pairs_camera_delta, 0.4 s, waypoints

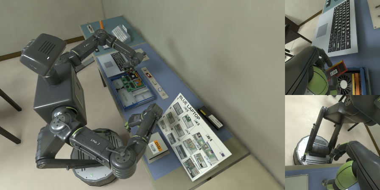R -42 209 919, 2 64 77, -99 -7 8, 56, tips 15 11 124, 24 82 126, 6 83 125, -10 40 66, -22 39 60. L -104 -189 1295, 1 65 76, 81 44 -39, 15, tips 17 -26 107, 18 -66 108, 7 -45 65, -10 -42 57, -22 -41 52. Base. Camera 1737, -2 -64 -77

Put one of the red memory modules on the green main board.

R: position x=+0 y=+0 z=+0 grip=+1 thumb thumb_x=+0 thumb_y=+0 thumb_z=+0 index index_x=+0 index_y=+1 index_z=+0 middle middle_x=+0 middle_y=+0 middle_z=+0 ring ring_x=+0 ring_y=+0 ring_z=-1 little little_x=+0 little_y=+0 little_z=+0 | L: position x=-4 y=+6 z=-3 rotation rx=-0.1 ry=+11.0 rz=+13.2 grip=-15 thumb thumb_x=+0 thumb_y=-2 thumb_z=-1 index index_x=+1 index_y=+5 index_z=-2 middle middle_x=+0 middle_y=+0 middle_z=+0 ring ring_x=+0 ring_y=+0 ring_z=+0 little little_x=+0 little_y=+0 little_z=+0
